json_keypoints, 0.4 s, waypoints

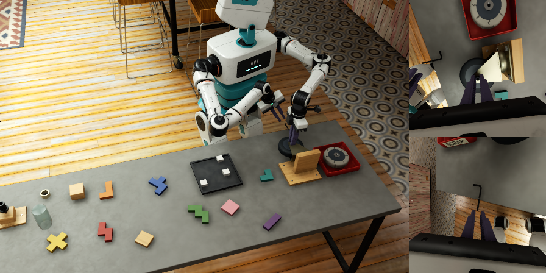R 305 83 909, 14 48 -87, -25 -83 -50, 15. L 507 -27 966, 0 0 -100, 94 -35 0, 12. Base. Camera 1441 -1108 2342, -60 38 -70, 54 84 0
{"right": {"points": [288.3, 25.0, 1012.6, 309.5, 97.2, 917.5, 300.9, 68.1, 900.0]}, "left": {"points": [506.6, -26.3, 1085.8, 521.8, -32.2, 965.8, 491.8, -21.0, 965.8]}, "base": [0.0, 0.0, 0.000]}

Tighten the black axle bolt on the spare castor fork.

{"left": {"points": [506.0, -25.6, 1085.8, 509.5, -39.3, 965.9, 502.3, -12.7, 965.8]}}
